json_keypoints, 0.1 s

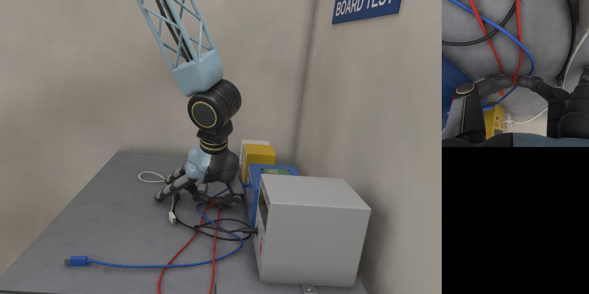R 831 -122 7, 23 28 -93, -68 73 6, 4, tips 0 -16 158, 30 125 157, 0 12 161, -30 125 157. Camera 413 -744 378, 55 79 -29, 83 -55 7
{"arm": {"points": [804.3, -155.7, 118.7, 839.8, -130.5, 6.2, 823.2, -112.7, 7.6], "thumb": [0.0, -15.6, 158.1], "index": [30.3, 124.7, 157.0], "middle": [0.0, 12.0, 161.0], "ring": [-30.3, 124.7, 157.0]}}

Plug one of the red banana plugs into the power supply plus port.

{"arm": {"points": [804.5, -155.3, 117.4, 838.3, -128.4, 5.0, 824.7, -113.7, 6.2], "thumb": [0.0, -12.9, 156.2], "index": [30.3, 117.6, 163.1], "middle": [0.0, 5.1, 157.2], "ring": [-30.3, 117.9, 162.8]}}
